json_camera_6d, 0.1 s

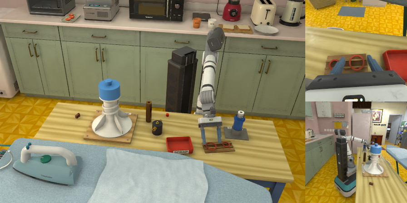R 299 201 1453, 8 99 -13, -99 6 -13, 69. Base. Camera 1028, 2 -82 -57
{"arm": {"position": [0.299, 0.201, 1.453], "rotation": [0.117, -0.142, -0.983, -0.990, 0.062, -0.127], "gripper": 0.069}, "base": [0.000, 0.000, 0.000]}

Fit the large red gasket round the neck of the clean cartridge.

{"arm": {"position": [0.299, 0.215, 1.462], "rotation": [0.119, -0.155, -0.981, -0.990, 0.060, -0.129], "gripper": 0.069}, "base": [0.000, 0.000, 0.000]}
